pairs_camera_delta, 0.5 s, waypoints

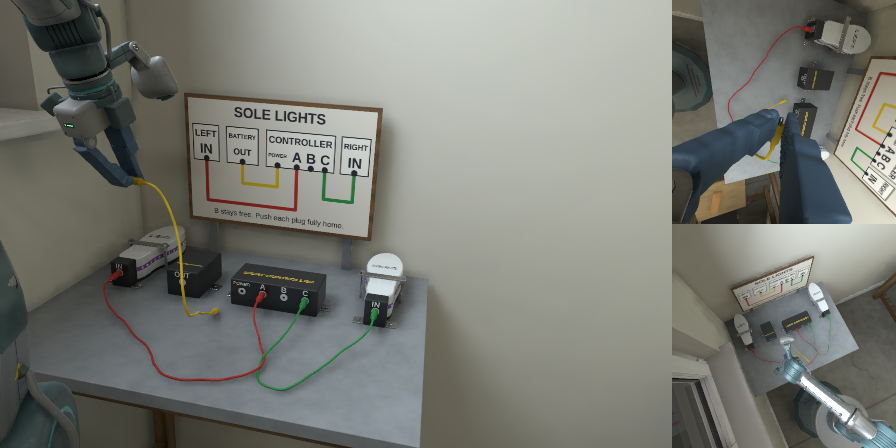R -331 -76 776, 8 76 64, 37 -62 69, 8. Base. Camera 521, 6 -94 -34

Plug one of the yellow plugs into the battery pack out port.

position x=-20 y=+150 z=+95 rotation rx=-0.2 ry=+1.1 rz=+0.5 grip=-8 | base forward=+0 left=+0 turn_left=+0.0
